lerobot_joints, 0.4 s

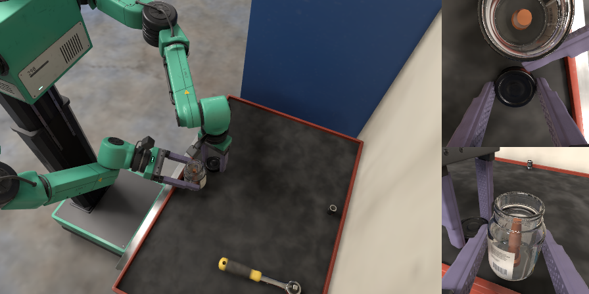R joints 70 43 -123 103 -36 -55 -54, 541 -52 37, 91 28 -31, 29 -96 0, 59. L joints 80 4 -93 56 83 -81 132, 561 18 14, 0 0 -100, -99 17 0, 50. Torso joints 875. Camera 755 -430 818, -21 52 -83, 91 41 3
{"right_j1.pos": 70.3, "right_j2.pos": 43.1, "right_j3.pos": -122.9, "right_j4.pos": 103.1, "right_j5.pos": -36.1, "right_j6.pos": -54.5, "right_j7.pos": -54.3, "right_grip.pos": 74, "left_j1.pos": 79.5, "left_j2.pos": 4.2, "left_j3.pos": -92.7, "left_j4.pos": 55.6, "left_j5.pos": 83.1, "left_j6.pos": -81.1, "left_j7.pos": 132.4, "left_grip.pos": 62, "t1.pos": 875.2}

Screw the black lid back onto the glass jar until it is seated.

{"right_j1.pos": 70.3, "right_j2.pos": 43.1, "right_j3.pos": -122.9, "right_j4.pos": 103.2, "right_j5.pos": -36.1, "right_j6.pos": -54.5, "right_j7.pos": -54.3, "right_grip.pos": 61, "left_j1.pos": 84.9, "left_j2.pos": 6.4, "left_j3.pos": -88.6, "left_j4.pos": 60.5, "left_j5.pos": 84.9, "left_j6.pos": -88.0, "left_j7.pos": 134.4, "left_grip.pos": 50, "t1.pos": 875.2}
